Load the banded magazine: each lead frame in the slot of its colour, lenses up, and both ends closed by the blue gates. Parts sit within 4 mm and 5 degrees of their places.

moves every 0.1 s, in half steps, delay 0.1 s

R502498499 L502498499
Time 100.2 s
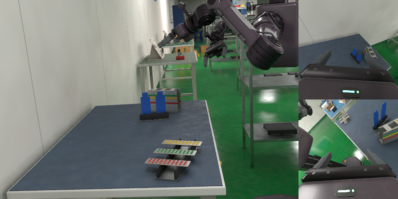C514 R586568715476553418424542549110e680534771 L519532620432549554559494580110e593539527

B499502502
B497508505
B494517511
B491525516
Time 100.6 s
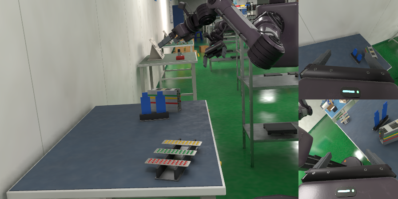C514 R585568713477552418423542548110e678534770 L519532618431549553558494581110e593539526

B488533522
B485540526
B483546530
B481551533
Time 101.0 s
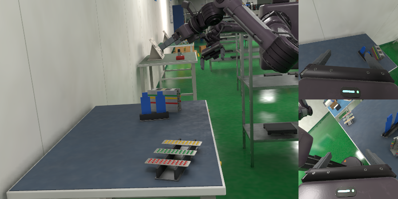C514 R578568690483553417420542543110e669534756 L519532590427549548552494585110e600539507

B479555537
B477558539
B476561540
B476562541
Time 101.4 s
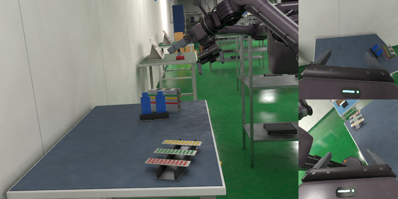C514 R571568654493553415416542533110e654534731 L524532548422549540542494590110e613539476

B476562542
R503500501 B476561541
B477559539
B479555537
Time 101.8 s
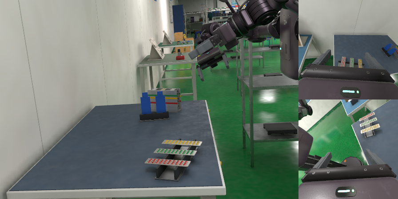C514 R568568608505553415412542521110e638534693 L536532496417549528529494595110e638539434

B481552534
L502498505 B482547531
B484541527
B488534523
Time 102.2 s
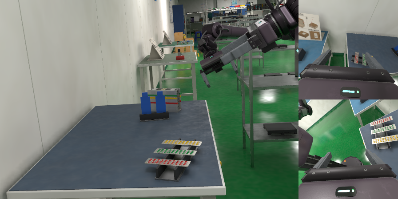C514 R569568579512553416410542513110e632534673 L548532465415549521521494598110e652539415

B491526518
B493518512
B496510506
hold
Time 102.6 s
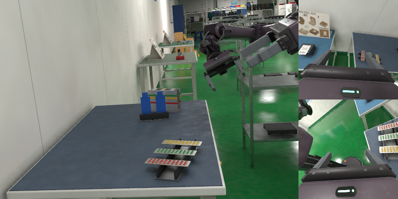C514 R572568564516553417410542509110e629534657 L556532449414549517516494599110e664538401

hold
hold
hold
hold
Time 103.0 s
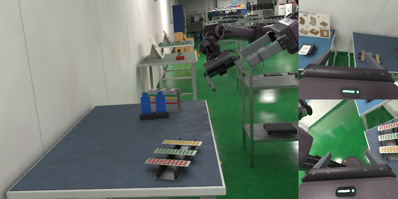C514 R571568565516553417410542509110e629534658 L555532450414549517516494599110e664539401

hold
hold
hold
R487504486501510502500
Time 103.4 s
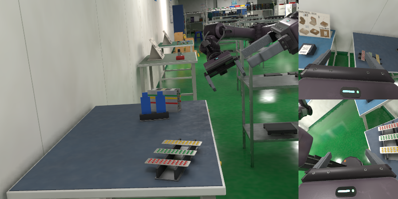C514 R571568564516553417410542509110e629534658 L556532449414549517516494599110e664539401

R469510466499520503460
R447524443500532504460
R427538426501546508460
R419544418502552510460
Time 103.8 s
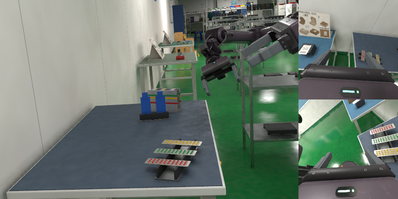C514 R560574553495554416413539530094e626539655 L556532450414549517516494599110e664539401

R417544419504554509465
R420542422505554511500
R424542425508554512500
R431540430509554511500
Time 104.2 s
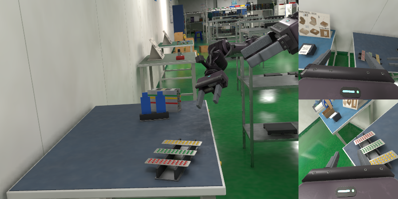C514 R544582537463555425426532560059e618549649 L555532449414549517516494599110e664539401

R439536438512552512500
R450536444514552511500
R460536450515552509500
R474536457514552507500
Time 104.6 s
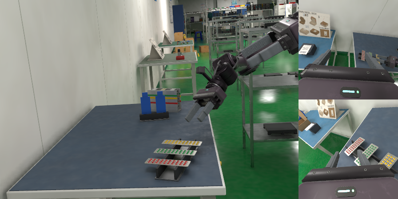C514 R529592522432557455458519588059e604565628 L556532449414549517516494599110e664539401

R483538464515552504500
R493542470516552501500
R499544474516552501500
R500546476513554500500
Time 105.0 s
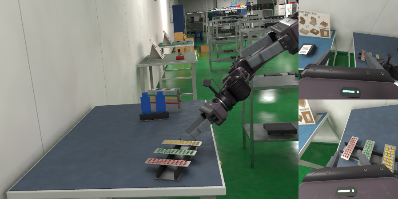C514 R527602515420559491495508600059e594567607 L556532449414549517516494599110e664539401

R503548477511552499500
R505548478510548498500
R505544482507542497500
R499536492504526498500
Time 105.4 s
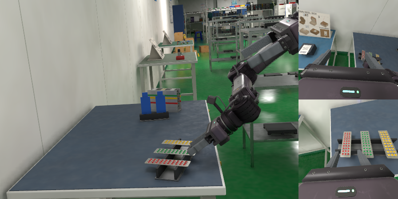C514 R526611510423560522528501596059e591568588 L556532449414549517515494599110e664538401

R490526502500512500500
R492514506500504500500
hold
hold
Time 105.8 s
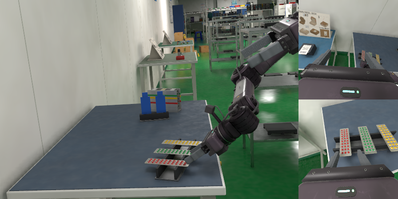C514 R525616509426560530537500593059e592569579 L556532449414549517516494599110e664538401

hold
hold
hold
R502498504
hold
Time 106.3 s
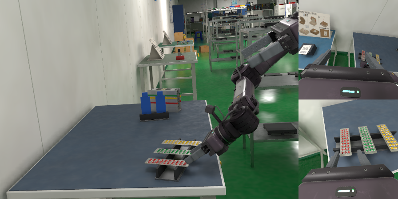C514 R525616509426560529537500593059e592569579 L556532449414549517516494599110e664538401

R503498503
R503498503
hold
hold
R495502498500498500500
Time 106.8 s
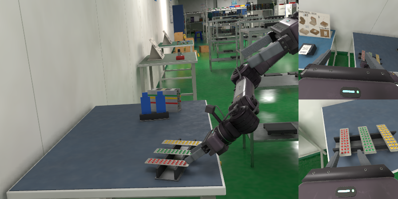C514 R525616510426560529537500593059e592569579 L556532449414549517516494599110e664538401

R489506494
R486508493498498501500
R485512496
R484516503500498500500
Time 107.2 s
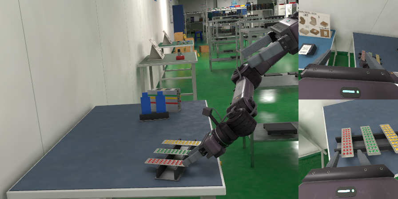C514 R522619508425560528535500593059e592568577 L556532449414549517516494599110e664538401

R484518507500498500478
R490512507
R497506503
hold
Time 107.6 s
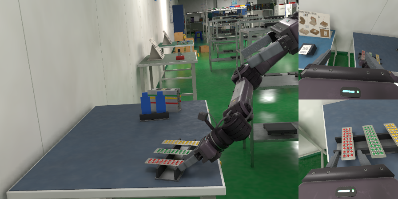C514 R519622509425560528535500594059e592568577 L556532449414549517516494599110e664538401

hold
R502498504
hold
R501498502
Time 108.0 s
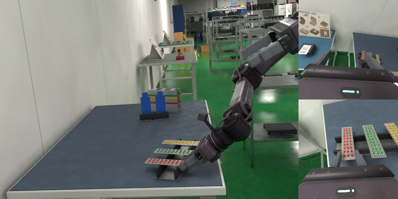C514 R519622509425560528535500594043e592568577 L556532449414549517516494599110e664538401

hold
R501498502500500500490
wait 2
R511478506
R521458517
R528454551500502500500
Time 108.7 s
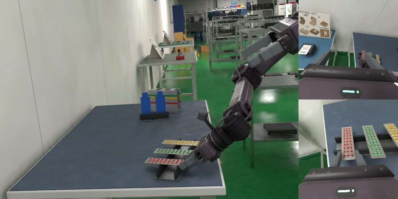C514 R520619510425560527534500594042e591568580 L555532449414549517516494599110e664538401

R531462587500504500500
R531470611
R530478623501504502500
R528484628
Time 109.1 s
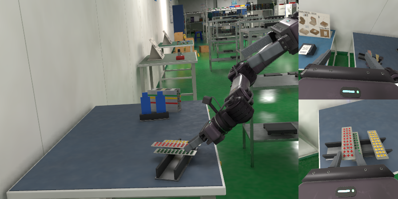C514 R526612526425560528535501594042e592569597 L556532449414549517516494599110e664538401

R525490627502504499500
R523494628
R519498630500502500500
R518504630
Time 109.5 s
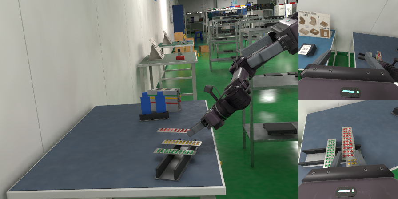C514 R532609553426560530537500593042e601566622 L556532449414549517516494599110e664539401

R518506630500502500500
R517510629
R516514627e567442575
R518518626e567436564
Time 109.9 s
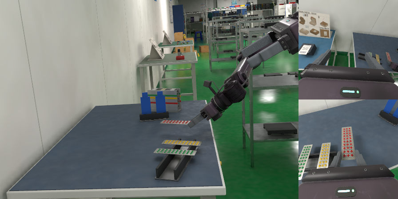C514 R536611585426560530538500592042e619553648 L556532449414549517516494599110e664539401

R524520625e566434553
R530518625501502502500
R534516623
R538512621500502500500
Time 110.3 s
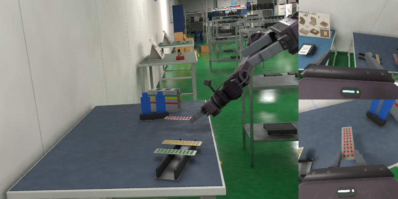C514 R540615610426560531539500592042e631541656 L556532450414549517516494599110e664539401

R542510621
R545510622500502500500
R544508621500504500500
R544504621
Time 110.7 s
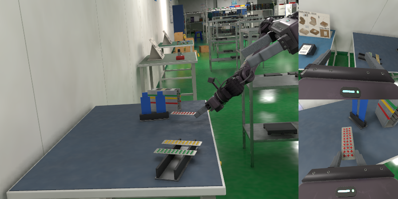C514 R550618640427560532540500592042e648524662 L556532450414549517516494599110e664539401

R546504620502504499500
R546502620
R546502620501504502500
R542500613e523480496
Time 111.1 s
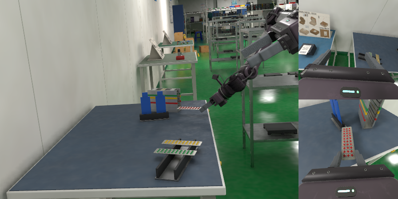C514 R559619664428560534542500591042e654517661 L556532450414549517516494599110e664538401

R534500599500502500500
R514498570500502500500
R499498540
R494498516
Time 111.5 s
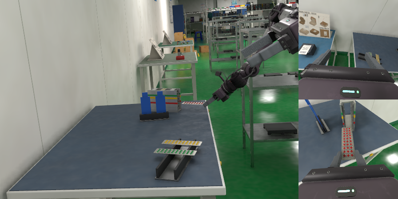C514 R566619685428560535544500590042e657513661 L556532450414549517516494599110e664539401

R497498503
hold
hold
hold
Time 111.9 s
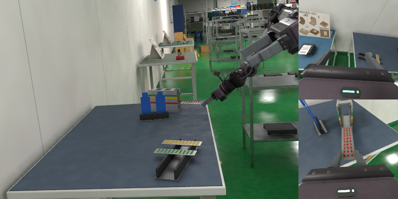C514 R565619688428560535544500590042e657514661 L556532450414549517516494599110e664539401

hold
R501498497
R500498496
hold
hold
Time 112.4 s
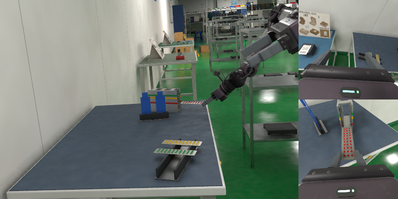C514 R565619687428560535544500590042e657514661 L556532450414549517516494599110e664539401

hold
R495496502
R485496507
R481498511
R479498512
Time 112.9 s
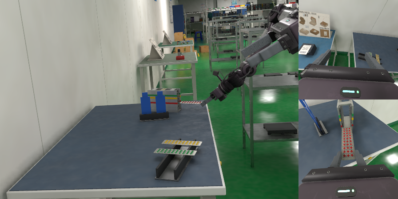C514 R562619688428560535544500590042e656515661 L556532450414549517516494599110e664539401

R473496512
R467498515
R453498522
R439496530
